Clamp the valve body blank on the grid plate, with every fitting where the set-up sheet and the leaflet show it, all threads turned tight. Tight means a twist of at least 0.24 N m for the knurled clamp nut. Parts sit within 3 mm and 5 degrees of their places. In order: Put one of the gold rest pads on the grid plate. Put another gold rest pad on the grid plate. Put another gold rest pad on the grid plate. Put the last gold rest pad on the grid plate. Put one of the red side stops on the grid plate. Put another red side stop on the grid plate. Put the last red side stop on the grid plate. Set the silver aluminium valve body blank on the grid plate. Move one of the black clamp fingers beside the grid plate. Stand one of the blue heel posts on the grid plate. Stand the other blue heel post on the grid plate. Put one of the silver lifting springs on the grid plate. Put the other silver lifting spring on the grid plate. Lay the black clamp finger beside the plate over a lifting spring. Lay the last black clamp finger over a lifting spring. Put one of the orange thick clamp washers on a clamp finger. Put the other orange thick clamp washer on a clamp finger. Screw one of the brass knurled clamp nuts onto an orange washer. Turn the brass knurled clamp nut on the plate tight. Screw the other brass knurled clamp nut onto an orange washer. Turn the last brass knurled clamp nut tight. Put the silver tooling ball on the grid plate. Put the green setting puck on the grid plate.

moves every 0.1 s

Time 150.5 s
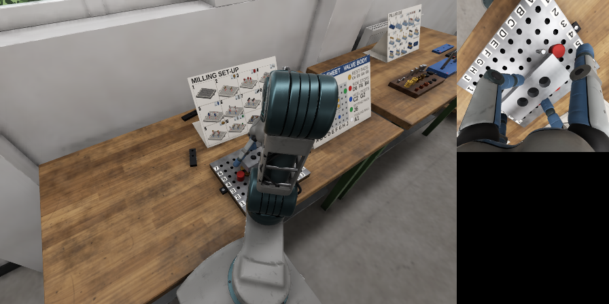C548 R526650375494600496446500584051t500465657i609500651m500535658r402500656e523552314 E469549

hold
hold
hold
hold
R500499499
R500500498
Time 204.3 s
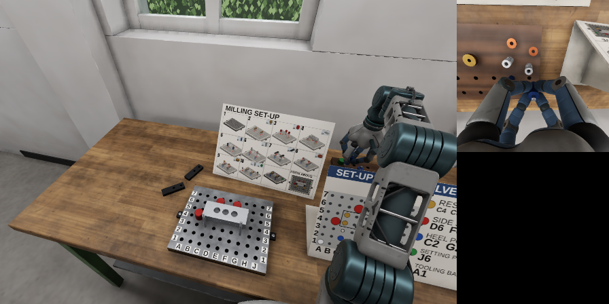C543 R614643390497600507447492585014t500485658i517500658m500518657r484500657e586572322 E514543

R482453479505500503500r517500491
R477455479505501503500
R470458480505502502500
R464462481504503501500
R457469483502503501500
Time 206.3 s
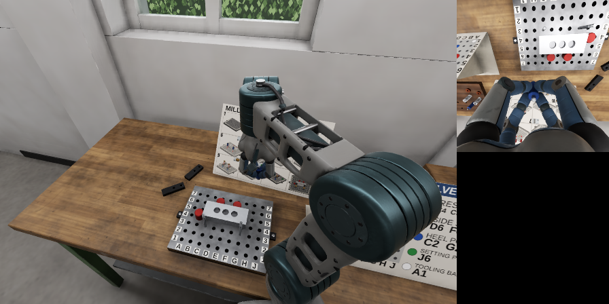C543 R517620351510599508451498587014t500485658i517500658m500518657r484500657e536554281 E514543

R452510475497498501500m501481490
R453510474497498502500m501481490
R454511474497499503500m501481490
R455513474497499504500m501481490
R457518474497499504500m502481490
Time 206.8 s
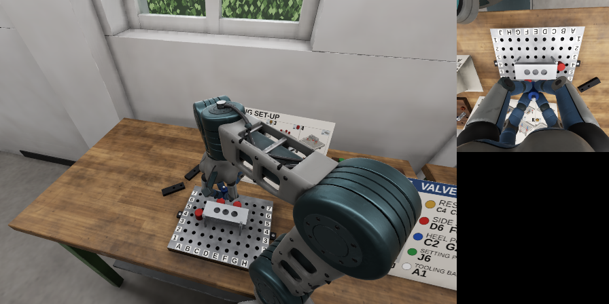C543 R492627337506600503449500586014t500485658i517500658m500518657r484500657e530554278 E514543

R460523475497499505500m502481490
R465531478497499505500m502481490
R472538483498500504500m502481490
R481540488498500503500m502481490
R490539493499500503500m502481490
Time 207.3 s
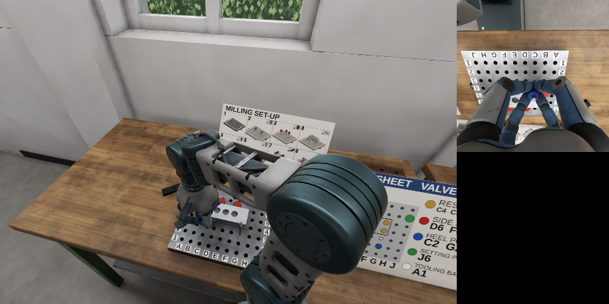C543 R476646327502600500448501586014t500485658i517500658m500518657r484500657e523554279 E514543

R496533497m502481490
R499527499m502481490
R500519500m502481490r516501491
R501512500m502481490
R501505500m502481490
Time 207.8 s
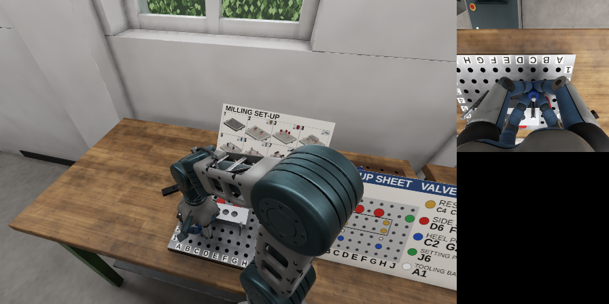C543 R476657327500600500448500586014t500485658i517500658m500518657r484500657e519554283 E514543

Rm502481490r516501491
R500500501i480501489m502481490r516501491
Ri480501489m502481490r516501491
Ri480501489m502481490r516501491
R500500500i480501489m502481490r516501491
R500502499m502481489r516501491
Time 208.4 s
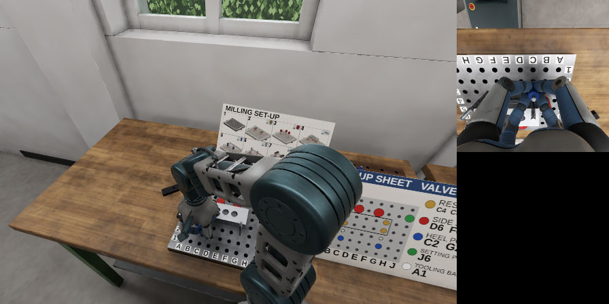C543 R476658327500600500449500586014t500485658i517500658m500518657r484500657e518554284 E514543

R500503499m502481489r516501491
R500504500m502481489r516501491
R500504500m502481490r516501491
R501504500m502481490r516501491
R500506501m502481490r516501491
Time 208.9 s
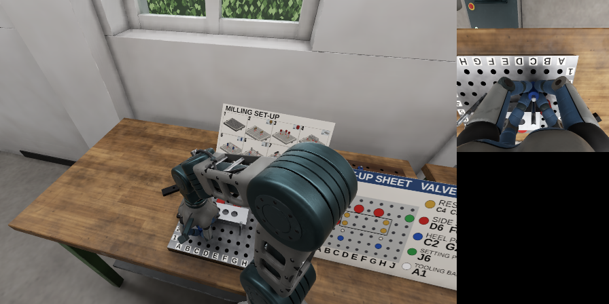C543 R476660327500600500448500586014t500485658i517500658m500517657r484500657e517554284 E514543

R500505501m502481490r516501491
R500504500i480501489m502481490
R500504500i480501489m502481490
Ri480501489m502481490
Rt501512494i480501488m502481490r516501491
Ri480501488m502481490r516501491
Ri480501489m503481490r516501492
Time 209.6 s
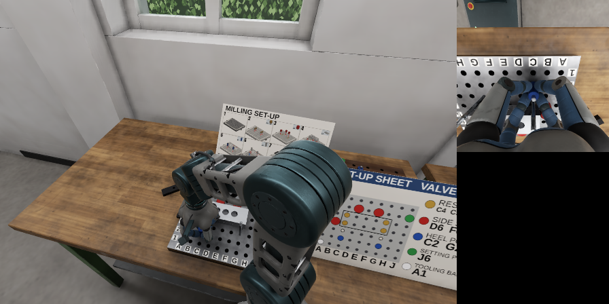C543 R476662327500600500449500586014t500485658i517500657m500517657r484500657e516554285 E514543

R500501501t500509496i485501492m502486493r512501494
Rt500503499i495500498m501495498r504500498
Rt500499500i501500500m500501500r499500500
Rt500497500i503500500m500503500r497500500
Rt500495500i505500500m500505500r495500500
Rt500493500i506500500m500507500r493500500
Rt500494499i503500500m500503500r496500500
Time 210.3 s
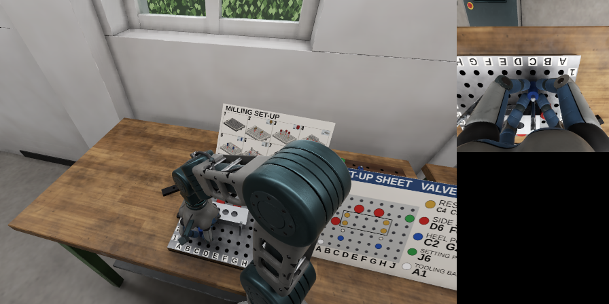C543 R476662327500600500449500586025t500478658i523500658m500523657r479500657e516554286 E514543

Rt500498499r498500500
hold
Rt500501500
R501499499
R501494499
R500487500
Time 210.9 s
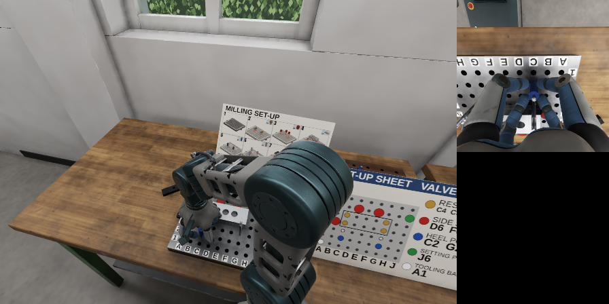C543 R476661327500600500449500586028t500476657i524500658m500524657r477500657e517554285 E514543

R500477501
R500468500
R500464500
R500466500
R500479500
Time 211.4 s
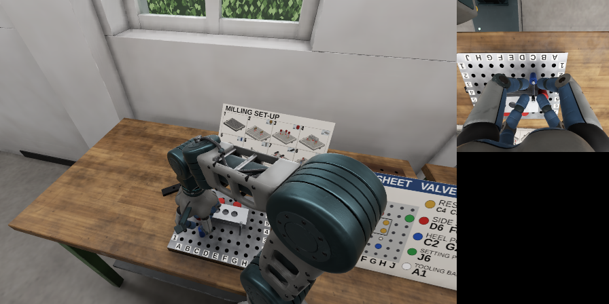C543 R476645327500600500448500586028t500477657i524500658m500524657r477500657e523554279 E514543

hold
hold
hold
hold
R502499502
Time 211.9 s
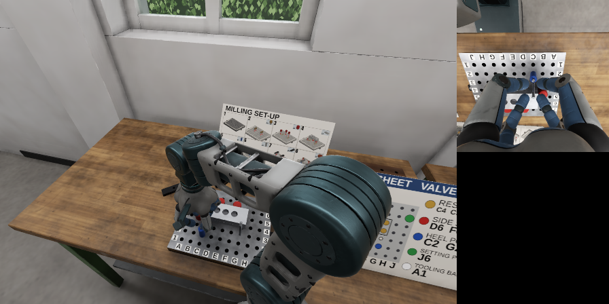C543 R476643327500600500448500586028t500477657i524500658m500524657r477500657e523554279 E514543

R506498507500499500500
R511497514500498500500e507500509
R517496520500498500500e512500514
R524494525500497500500e516500515
R531492528500497500500e519500515
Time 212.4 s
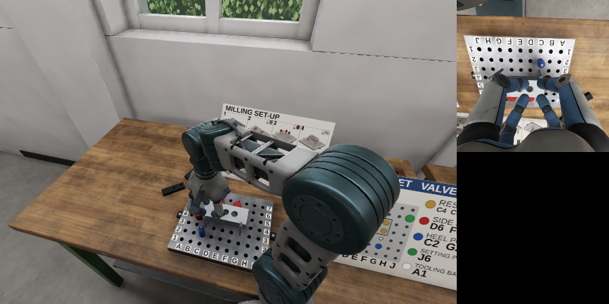C543 R485641336500600500445500584028t500477657i524500658m500524657r477500657e528554283 E514543

R537492530500496500500e523500516
R542492531500496500500e526500516
R546491529500496500500e529500514
R548490526500496500500e531500511
R550490523500495500500e531501508
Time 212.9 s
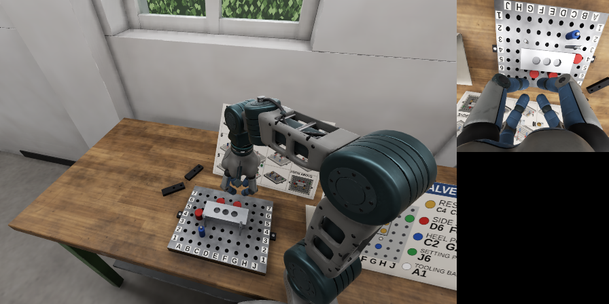C543 R508636352500600500439500579028t500477657i524500658m500524657r477500657e542554291 E514543

R549491519500495500500e531501505
R547492514500496500500e529501502
R542493510501497500500e526500500
R536494506500497500500e522501498
R530495504500498500500e518501498
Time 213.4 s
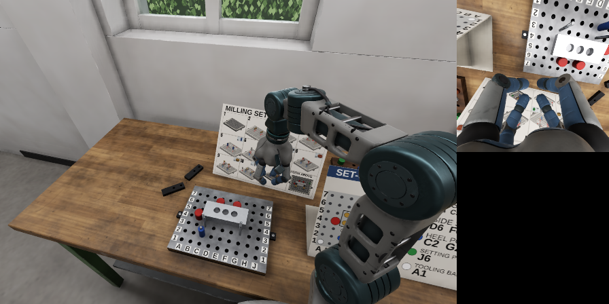C543 R531632358500600500433500575028t500476657i524500658m500524657r477500657e557554292 E514543

R522497503500498500500e513501498
R513498501e508500498
R505499500
hold
hold
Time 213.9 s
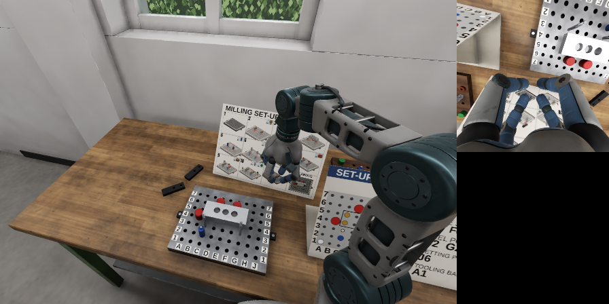C543 R536631358500600500432500574028t500477657i524500658m500524657r477500657e561554292 E514543

R505498503501498500500t500498500i501500500m500502500r498500500
R511494507503496501500
R521491512504494501500r498500500
R529488516505492501500
R539487518506493501500
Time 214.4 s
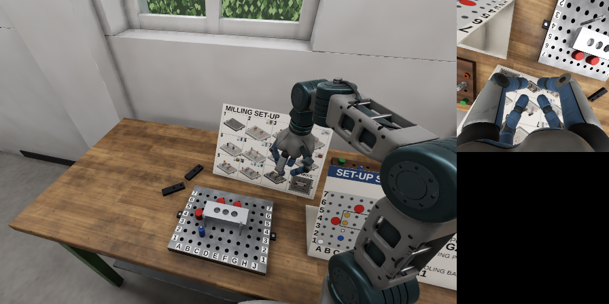C543 R546627364498600506425494566032t500475657i525500658m500525657r475500657e564555291 E514543

R547487517506495501500
R553490514505498501500
R555493510504501500500
R556497507502505499500
R556500505501507498500
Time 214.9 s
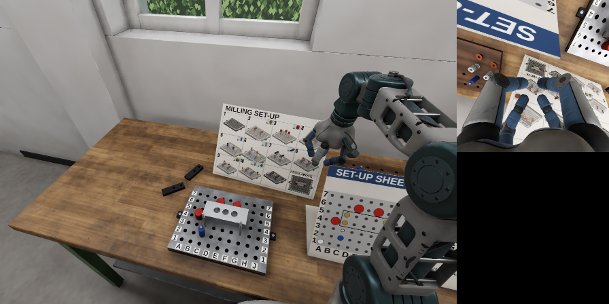C543 R574623371498599512426490566032t500475657i525500658m500526657r475500657e572555290 E514543

R556504505500507497500
R555507505499507497500
R553512508497506496500
R552517513496504495500
R548522518496501495500
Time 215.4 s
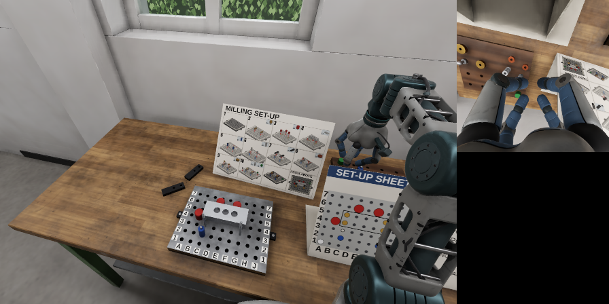C543 R604629375504600508432497573032t500475657i525500658m500526657r475500657e580559299 E514543

R545525522497499495500
R542526525498498497500
R540526527499497498500
R536525526500497499500
R530523523501498500500
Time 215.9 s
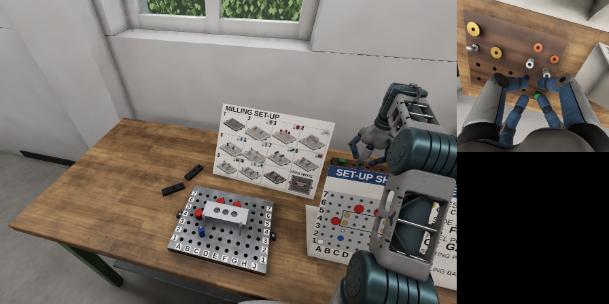C543 R625643388506600504429501570032t500475657i525500658m500526657r475500657e589572318 E514543

R522521517501498501500
R515519512
R507516508
R502512504
R500507501501500500500
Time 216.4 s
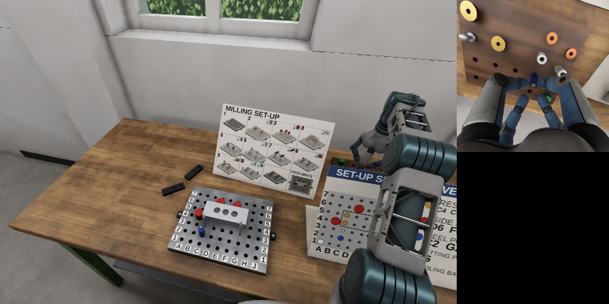C543 R631651392505600505428500569032t500475657i525500658m500526657r475500657e595581325 E514543

hold
hold
hold
R500506500
R500513500
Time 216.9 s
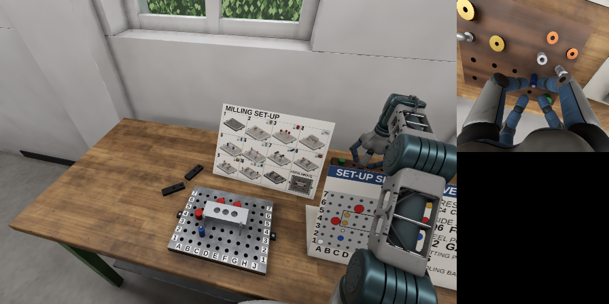C543 R631653392505600506428500569032t500475657i525500658m500526657r475500657e595581325 E514543

R500516500
R500516501
R499515500
R499515500t500504500i494500500m500495500r505500500
R500511500
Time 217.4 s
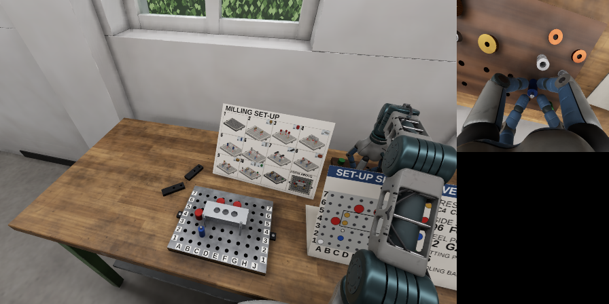C543 R631661393505600506428500569028t500477657i523500658m500523657r477500657e596582325 E514543

R500507500t500505500i494500499m500495500r505500500
Rt500505500i494500499m500495500r505500500
R500501500t500505500i494500500m500495500r505500500
Rt500505500i500500501m500495500r505500500
Rt500499500i501500500m500495500r500500499
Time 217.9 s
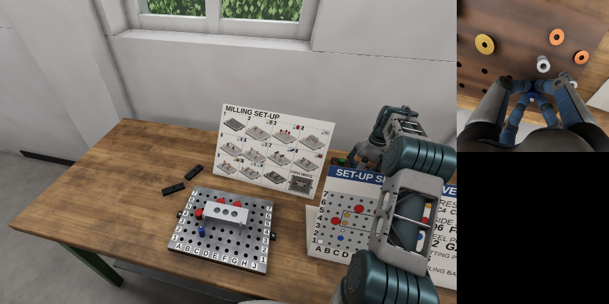C543 R631663393505600506428500569017t500482658i519500659m500517658r482500658e596583326 E514543

Rt500503498i493500496m500495497r505500497
Rt500508496i485500493m500489494r512500494
Rt500510496i484500493m500488493r514500494
Rt500509496i486500493r513500494
Ri486500493
hold
R500498500i485500492m500487493r513500493
R500491500t500509495r514500493
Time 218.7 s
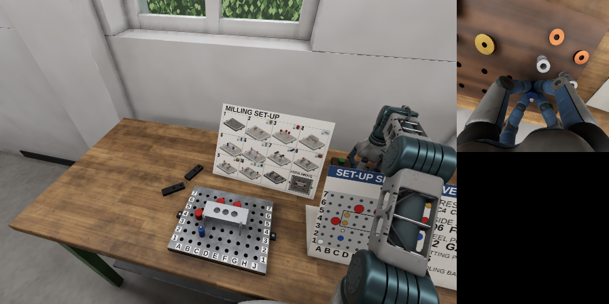C543 R631662392505600505428500569015t500483657i517500658m500516657r483500657e596583326 E514543

R500483500i484500492
R497480498500500499500
R494479495499500498500t500510495i483500491m500486492r515500492
R487474490498501497500t500511495i482500490m500484491r517500491
R481468485498502495500i481500490m500483491
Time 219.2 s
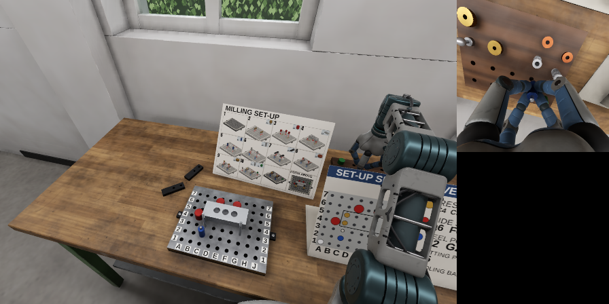C543 R627650389509600504429503570014t500483657i516500658m500516657r483500657e592577323 E514543

R475462482498502494500
R471458480498503493500
R468458479498504493500
R465459480498506494500
R461461483500508495500
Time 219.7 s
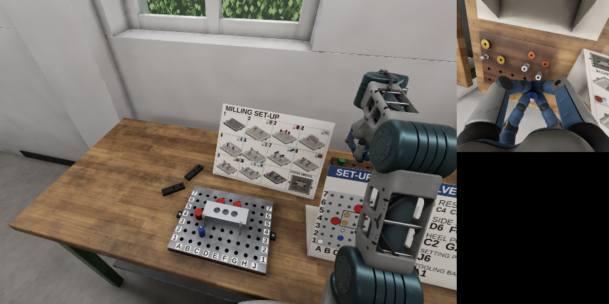C543 R612628380520598502435511575014t500483657i516500658m500516657r483500657e575564315 E514543

R456467487502509496500
R451477491504510498500
R447487494505510500500e480492486
R446497495505509502500e492494480
R445505495504506504500e499493476
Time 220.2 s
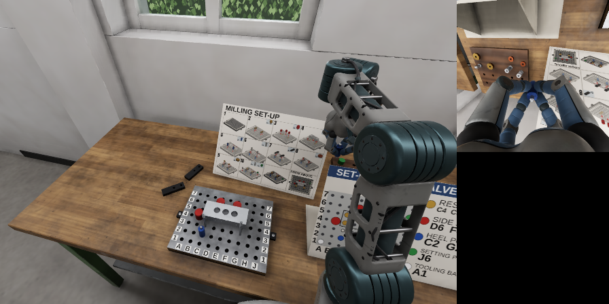C543 R585619376522597508448505585014t500483657i516500658m500516657r483500657e563559307 E514543

R445510492503503505500
R445511488502502505500
R446509483502501505500
R448508479501500505500
R450507475500500504500
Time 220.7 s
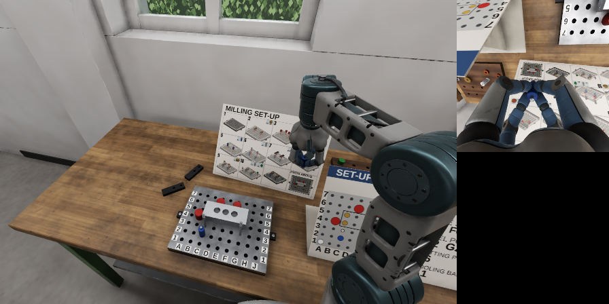C543 R556625368515598511450498587014t500483657i516500658m500516657r483500657e562556294 E514543

R451505471500500504500i481499489r517499491
R452503467499499504500
R455501464498499504500
R457501463498499503500i481499489m501483490r517499491
R458502462497499503500i481499489m501483490r517499491
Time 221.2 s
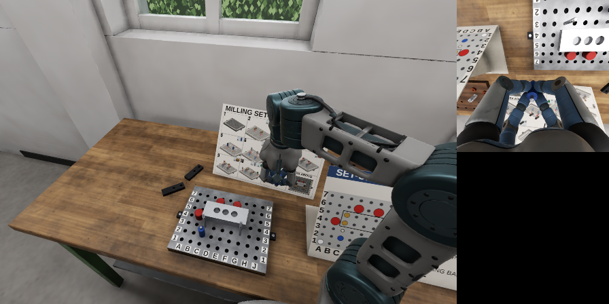C543 R532626349511599510450496586014t500483657i516500657m500516657r483500657e563554285 E514543

R459504460i481499489m501483490r517499491
R460507459497499502500i481499490m501483491r517499491
R461512460497499502500i481499490m501483491r517499491
R464518461497499502500i481499490m501483491r517499491
R468527465497499502500i481499489m501483490r517499491
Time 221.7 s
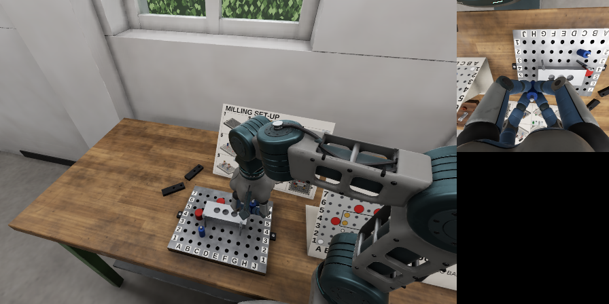C543 R512633329508599507448498586014t500483657i516500657m500516657r483500657e563554282 E514543

R473534470497500502500i481498489m501483490r517498491
R481539478497500502500i481498489m501483490r517498491
R489539485i481498490m501483491r517498491
R495535492i481498490m501484491r517498491
R497529497i481498489m501484490r517498491
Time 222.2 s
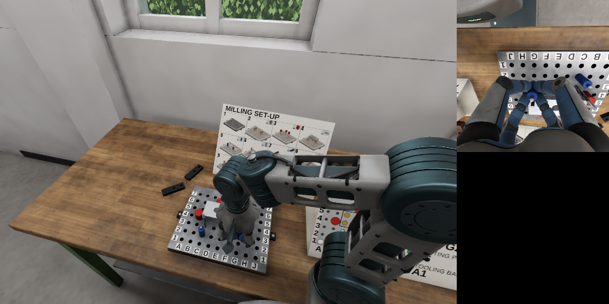C543 R504653320507600504448500586014t500483657i516500657m500516657r483500657e556554286 E514543

R499521499i481498489m501483490r517498491
R500513499i481498489m501483491r517498491
R500506500i481498489m501484491r517498491
Ri481498489m501484491r517498491
Ri481498489m501483491r517498491
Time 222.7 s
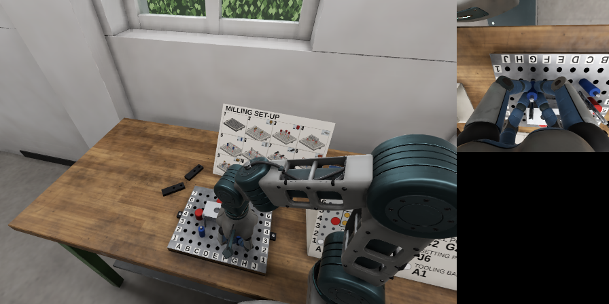C543 R504658320506600504448500586014t500483657i516500657m500516657r483500657e553554288 E514543

R501499499i481498489m501483491r517498491
Ri481498489m501483491r517498491
R500500500i481498489m501483491r517498491
R500502500i481498489m501483491r517498491
R500503500i481498489m501483491r517498491
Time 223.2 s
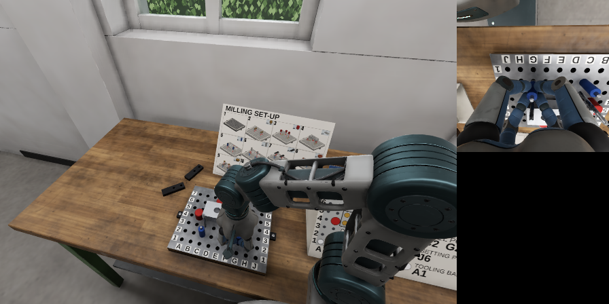C543 R504658320506600504448500586014t500483657i516500657m500516657r483500657e553554288 E514543

R500504499i481498489m501483491r517498491
R500504500i481498489m501483491r517498491
R500504500i481498489m501483491r517498491
R500504500i481498489m501483491r517498491
R500504500i481498489m501483491r517498491
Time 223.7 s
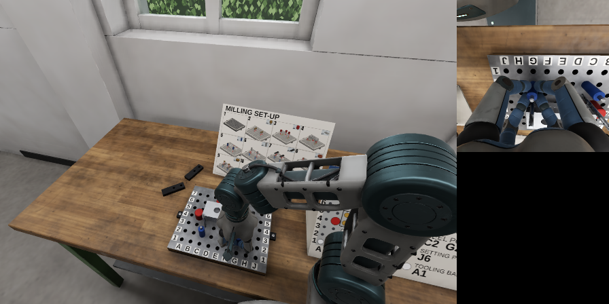C543 R504661320506600504448500586014t500483657i516500657m500516657r483500657e552554288 E514543

R500504500i481498489m501483491r517498491
R500504500i481498489m501483491r517498491
Ri481498489m501483491r517498491
Ri481498489m501483491r517498491
Ri481498490m501484491r517497491
Ri481497490m501484491r517497491
Rt500509496i485498493m501487494r513498494
Rt500503499i495499498m500496498r504499498
Rt500499500i501500500m500501500r499500500
Rt500497500i503500500m500503500r497500500
Rt500495500i505500500m500504500r496500500
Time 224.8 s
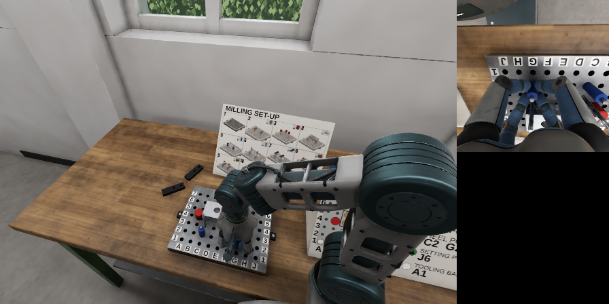C543 R504662320506600504448500586019t500480657i519500658m500519657r481500657e551554289 E514543

hold
Rt500498500i504500500m500503500r497500500
Rm500503500
hold
Rt500499500r499500500
R500499500
R500492500
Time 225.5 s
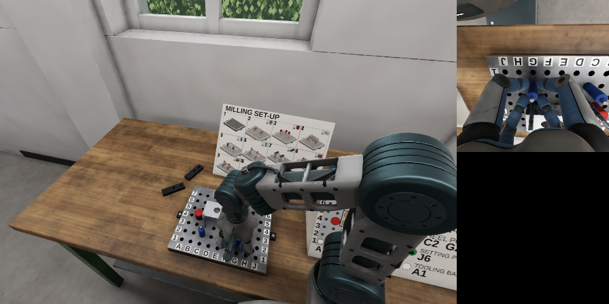C543 R504662320506600504448500586028t500477657i523500658m500523657r477500657e551554289 E514543

R500484500
R500474500
R501467501
R505467502
R511471505
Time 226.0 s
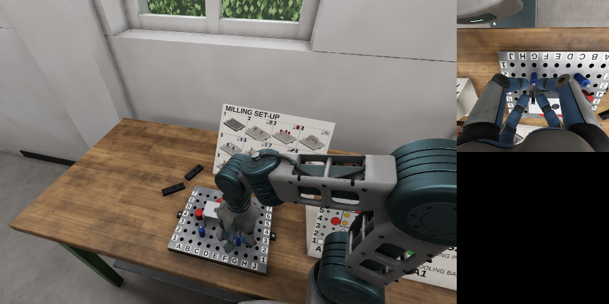C543 R505648320506600504448499586028t500476657i523500658m500523657r477500657e559554285 E514543

R520475510
R527478513
R529480514
R528482513
R523485511
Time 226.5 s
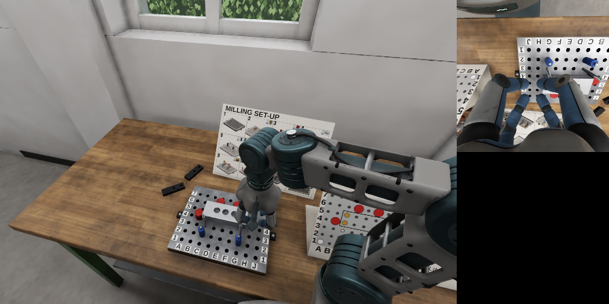C543 R518636326505600504448499585028t500476657i523500658m500523657r477500657e568554279 E514543

R518491508
R512500506
R508508504
R505512502
R502511501
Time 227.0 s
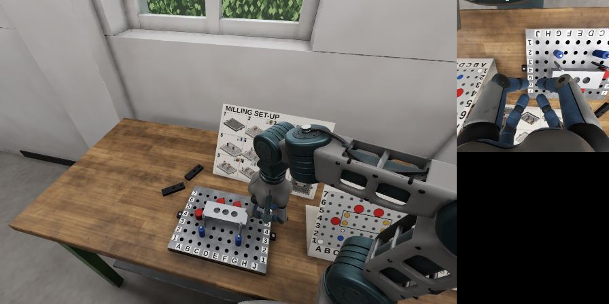C543 R524637329506600504448500586028t500476657i523500658m500523657r477500657e570554277 E514543

R500506500
hold
hold
hold
Rt500497501i505500502m500504501r495500502
Rt500480506i527500506m500521506r477500505
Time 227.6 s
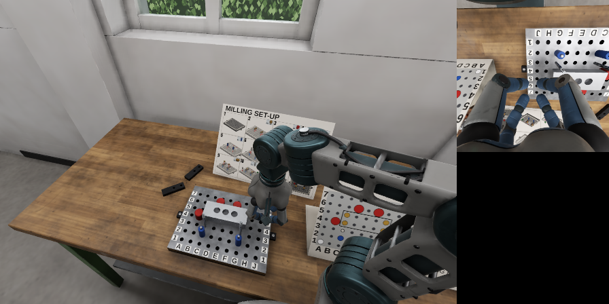C543 R524638329506600504448500586029t500476658i524500658m500524658r476500658e570554278 E514543

Rt500458506i556500503m500545506r433500501
Rt500444500i578500489m500559500r412500484
Rt500453494i569500480m500551494r434500482
Rt500472493i547500478r466500483
Rt500488497i523500485r486500490
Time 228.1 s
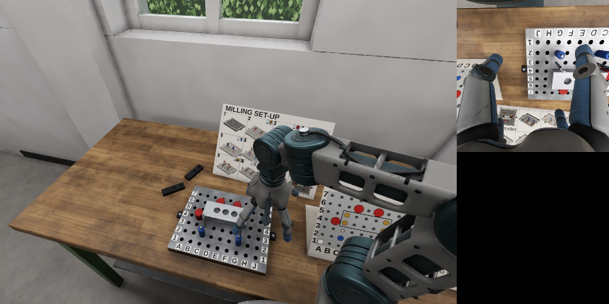C543 R524638329506600504448500586153t500414659i607500651m500585660r391500650e570554278 E514543

Rt500496499i510500492r488500490
Ri506500495
R501497502500499500500t500512500m500488500
R501492506501496500500
R503485511503493501500t500511500m500489500
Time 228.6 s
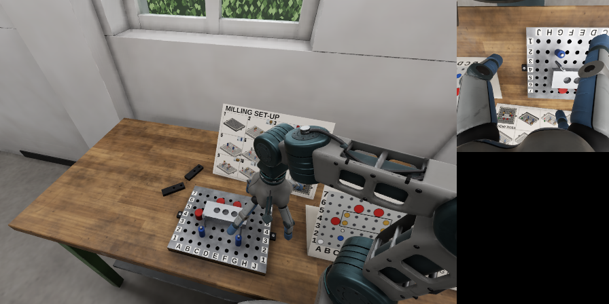C543 R525637330506600504447500585155t500414658i623500639m500587658r377500638e570554277 E514543

R504478515504491501500t500511499m500489499
R507471520505489500500t500511500m500489500
R510466526506487500500t500511500m500489500
R513463529507487500500t500512500m500488500
R516462530508488500500t500511500m500488500
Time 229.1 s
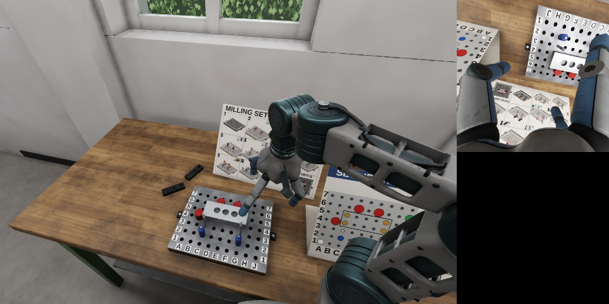C543 R529621342502599515430491570116t500433658i624500638m500569658r376500638e571554276 E514543

R519464531508491500500t500511500m500489500
R523467531507495500500t500512500m500488500
R528470531507499500500t500512500m500488500
R533473530506503500500t500512500m500488500
R538478528505506501500t500512500m500488500
